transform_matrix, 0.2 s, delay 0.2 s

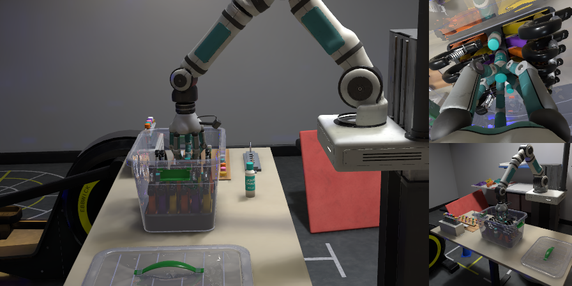R 557 -121 169, 0 0 -100, 95 31 0, 17, tips 0 -16 146, 16 -5 146, 10 14 146, -10 13 146, -15 -5 146. Base. Camera 436 1735 718, 2 -97 -26, -100 -1 -3
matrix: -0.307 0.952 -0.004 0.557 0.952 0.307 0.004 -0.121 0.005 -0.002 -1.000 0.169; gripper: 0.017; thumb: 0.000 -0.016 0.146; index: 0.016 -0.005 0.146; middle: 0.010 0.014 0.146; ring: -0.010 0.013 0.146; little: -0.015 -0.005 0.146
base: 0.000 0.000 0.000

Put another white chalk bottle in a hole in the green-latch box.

matrix: -0.307 0.952 -0.006 0.560 0.952 0.307 0.012 -0.121 0.013 -0.002 -1.000 0.154; gripper: 0.003; thumb: 0.000 -0.008 0.141; index: 0.000 0.000 0.137; middle: 0.001 0.001 0.138; ring: 0.000 0.002 0.137; little: 0.000 0.000 0.138
